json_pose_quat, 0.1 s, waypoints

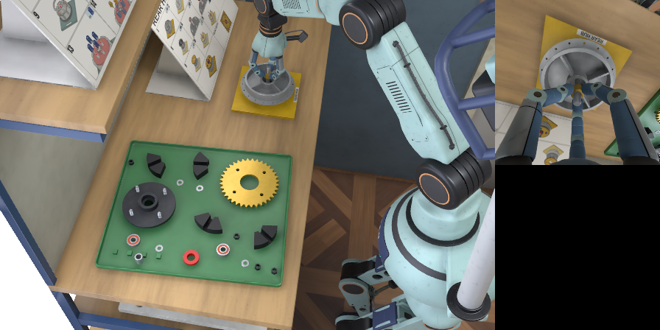R 425 -381 89, 0 0 -100, 18 98 0, 15, tips 0 -15 146, 13 8 146, -14 8 146. Base. Camera 290 795 1255, 9 -59 -81, -98 -17 1
{"arm": {"position": [0.425, -0.381, 0.089], "rotation": [0.001, -0.091, -0.996, 0.001], "gripper": 0.015, "thumb": [0.000, -0.015, 0.146], "index": [0.013, 0.008, 0.146], "middle": [-0.014, 0.008, 0.146]}, "base": [0.000, 0.000, 0.000]}

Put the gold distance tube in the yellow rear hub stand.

{"arm": {"position": [0.426, -0.381, 0.077], "rotation": [0.003, -0.085, -0.996, 0.000], "gripper": 0.001, "thumb": [0.000, -0.008, 0.143], "index": [0.004, 0.003, 0.141], "middle": [-0.004, 0.002, 0.141]}, "base": [0.000, -0.001, 0.000]}
